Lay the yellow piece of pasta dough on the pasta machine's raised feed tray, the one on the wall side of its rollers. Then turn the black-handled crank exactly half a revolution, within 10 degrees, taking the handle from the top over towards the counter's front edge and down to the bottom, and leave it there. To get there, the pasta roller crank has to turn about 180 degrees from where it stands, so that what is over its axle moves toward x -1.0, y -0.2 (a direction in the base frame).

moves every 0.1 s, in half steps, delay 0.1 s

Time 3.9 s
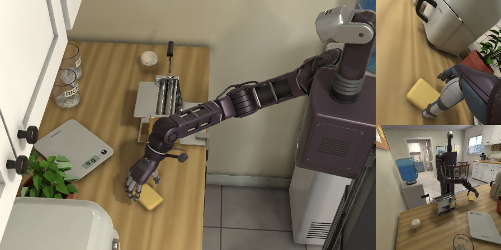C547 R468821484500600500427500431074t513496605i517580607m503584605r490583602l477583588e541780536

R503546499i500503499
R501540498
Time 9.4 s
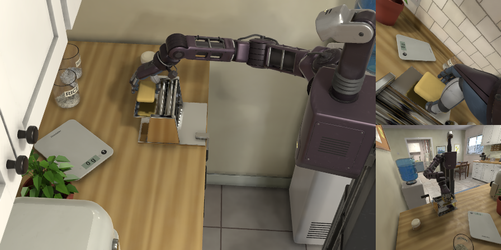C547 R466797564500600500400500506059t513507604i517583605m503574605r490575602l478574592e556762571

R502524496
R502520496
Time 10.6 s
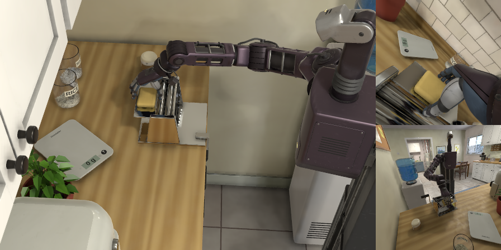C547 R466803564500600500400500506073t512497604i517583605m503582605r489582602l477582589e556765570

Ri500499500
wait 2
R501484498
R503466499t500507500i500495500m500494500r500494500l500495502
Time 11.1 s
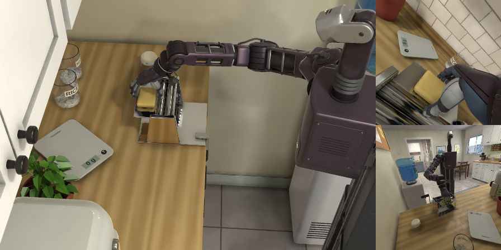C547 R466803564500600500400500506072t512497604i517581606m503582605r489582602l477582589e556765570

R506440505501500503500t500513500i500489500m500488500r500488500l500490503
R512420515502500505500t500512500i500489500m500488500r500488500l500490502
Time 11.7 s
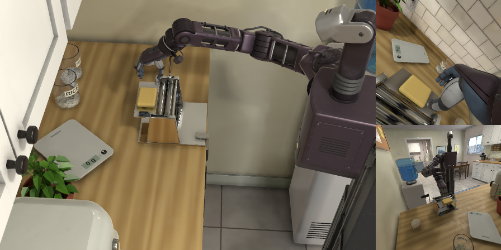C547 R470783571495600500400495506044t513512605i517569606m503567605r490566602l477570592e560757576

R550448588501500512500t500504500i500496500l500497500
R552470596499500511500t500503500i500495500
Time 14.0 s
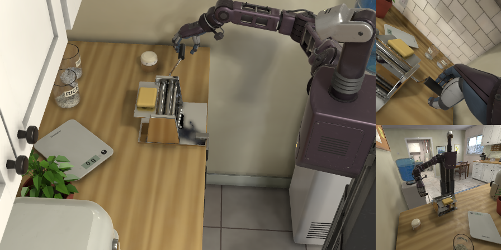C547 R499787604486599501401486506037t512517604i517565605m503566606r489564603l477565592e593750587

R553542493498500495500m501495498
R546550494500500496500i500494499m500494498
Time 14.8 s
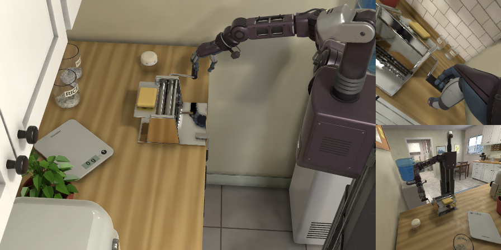C547 R513807603489599501401489506030t512516604i518558604m504559604r490562602l477565592e603748587

R476564499i500503501m500505501r500502500
R467560499i500504501m499505502r500502500
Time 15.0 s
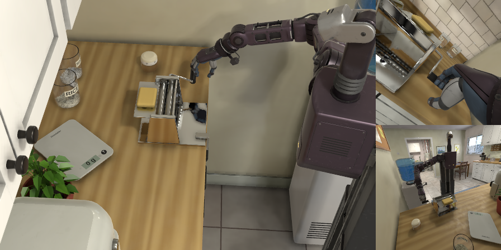C547 R513814603489599501401489506030t512516604i518558604m504558604r490562602l477565592e601752586

R455552500m499506502r500502500
R448544501i500502500m499507502r500501500
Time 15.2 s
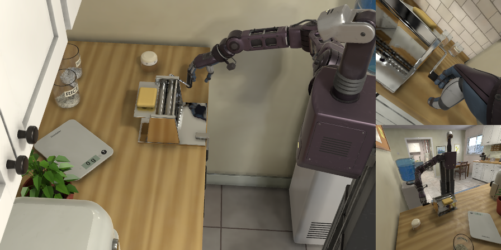C547 R510820603489599501401489506031t512516604i518560605m504559604r490563602l477565592e598758585

R449534499m500507502
R453524499
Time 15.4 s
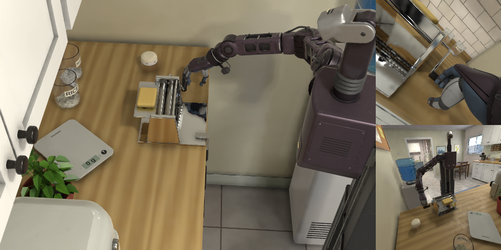C547 R505824604489599501401489506032t512516604i518562605m503559605r490564602l477565592e592763582

R462514499m500508501r500499500
R469508500
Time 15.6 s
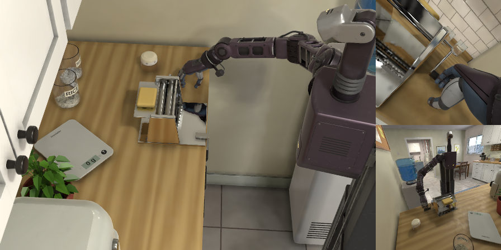C547 R501826604489599501401489507033t512516604i518562605m503561605r490564602l477565592e587766580

R474504498
R479502498
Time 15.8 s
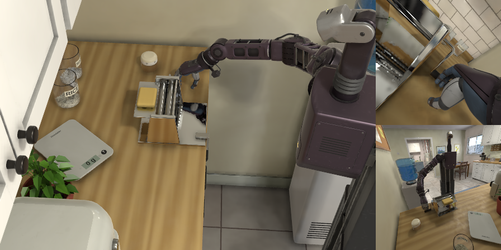C547 R498827604489599501401489507034t512516604i518562605m503563605r490563602l477565592e584767579

hold
hold
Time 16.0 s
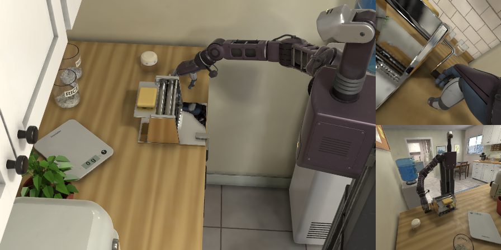C547 R496827604489599501401489507034t512516604i518562605m503564605r490563602l477565592e582768579

R497500496
hold
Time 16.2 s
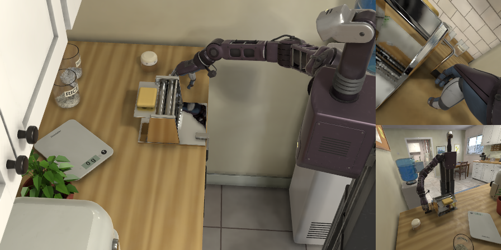C547 R495828604490599501401490506035t512516604i518562605m503565606r490563602l477565592e581768578

Rm500501500
R502498496
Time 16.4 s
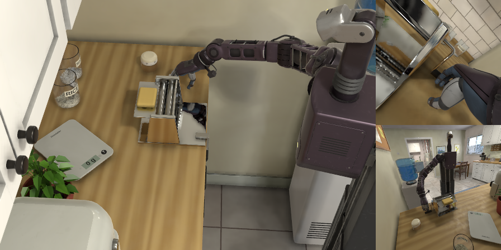C547 R495828604490599501401489507035t512516604i518562605m503565606r490563602l477565592e581768578

R509494496
R521484497t500493500i500507500m500506500r500507500l500506500
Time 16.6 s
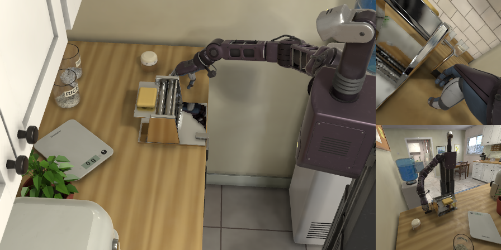C547 R495828604489599501401489506035t512516604i518562605m503565606r490563602l477565592e581768578

R538464497t500481500i500519500m500516500r500515501l500516497
R547444495t500476499i500525499m500522500r500521501l500521494
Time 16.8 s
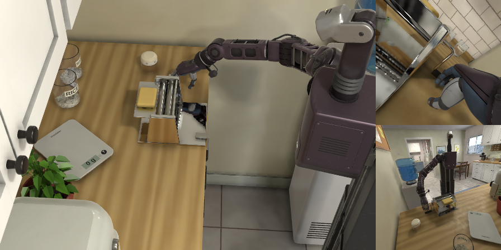C547 R497827604490599501401490506038t512515604i518564605m503567606r490564602l477567592e584767579

R550424494t500480499r500517500
R546408494r500511499
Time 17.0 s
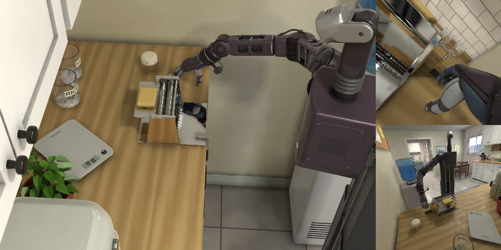C547 R502821604490599501401490506068t512500605i518581606m503581606r490577603l476581589e590763582

R537408494r500507499
R525420495
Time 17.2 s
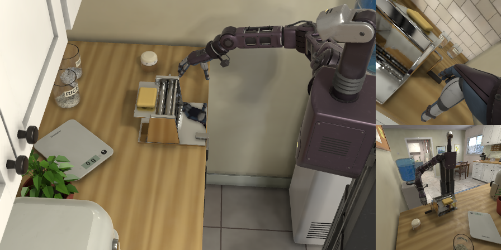C547 R506812604489599501401489507081t512490603i518589604m503588606r490586603l476587586e596756585

R516442495
R508460497
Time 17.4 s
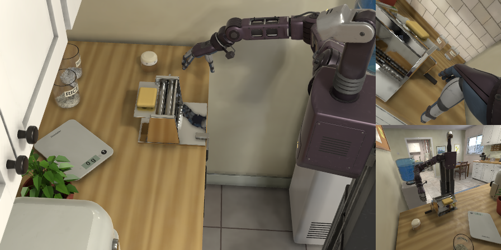C547 R509804603490599501401489506081t512490603i518589604m503589606r489590602l476587586e600749587

R504480497
hold
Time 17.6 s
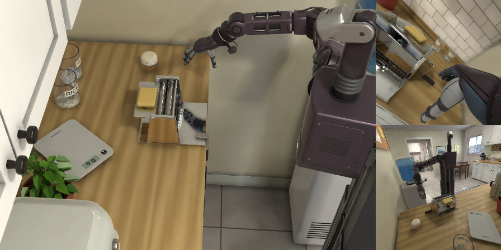C547 R511800603490599501401490506081t512489603i518589604m503589606r489590602l476588586e602746588

hold
hold
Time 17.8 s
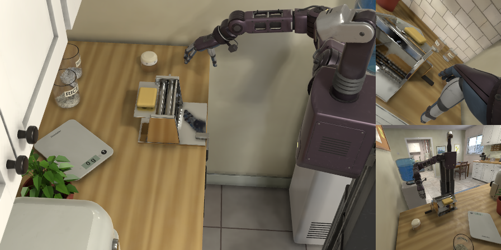C547 R511799603490599501401490506081t512489603i518589604m503589606r489590602l476588586e602745588

hold
hold
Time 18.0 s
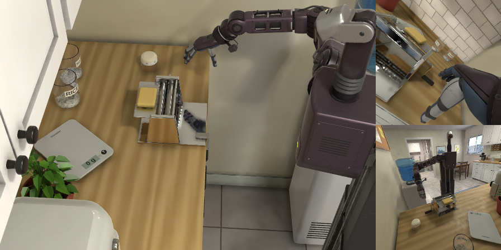C547 R511799603490599501401490506081t512489603i518589604m503589606r489590602l476588586e602746588

hold
hold
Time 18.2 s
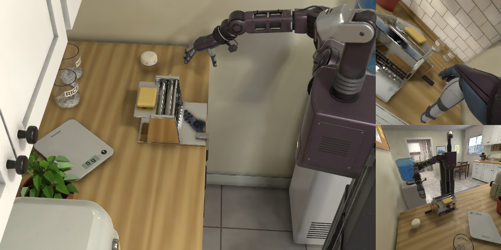C547 R511799603490599501401490506081t512489603i518589604m503589606r489590602l476588586e602746588

hold
hold
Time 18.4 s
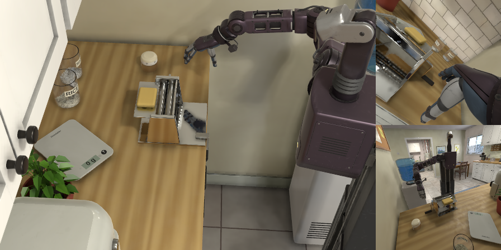C547 R511799603490599501401490506081t512489603i518589604m503589606r489590602l476588586e602746588

done
